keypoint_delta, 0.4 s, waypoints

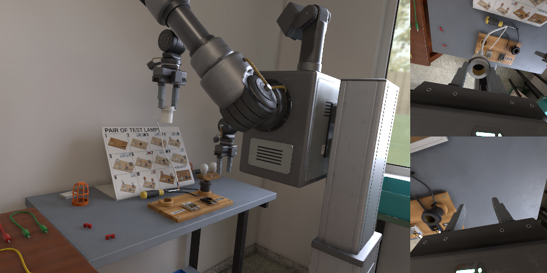R 115 307 1258, 0 100 0, 69 0 73, 60. L -126 22 953, 0 100 0, 69 0 72, 45. Base. Camera 403, 1 12 99, 100 -9 0

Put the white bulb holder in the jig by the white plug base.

R500500500 L509500504493500494506501508 B500500500
